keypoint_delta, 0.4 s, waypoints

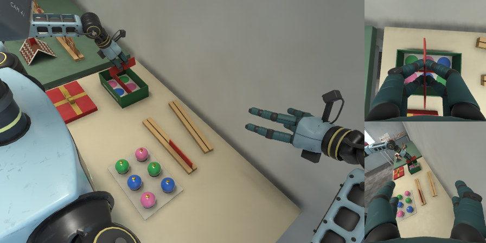R 243 388 361, -45 45 77, 89 30 35, 112, tips 19 -66 131, 19 66 131, -19 66 131, -19 -66 131. L -216 608 847, 32 90 29, 67 0 -74, 0, tips 19 5 131, 19 -8 131, -19 -7 130, -19 7 130. Base. Camera 743, 6 75 66, 100 -7 0

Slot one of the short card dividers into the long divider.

R500500500 L474518512500500495502500497t500487494i500522487m500520489r500481490 B500500500
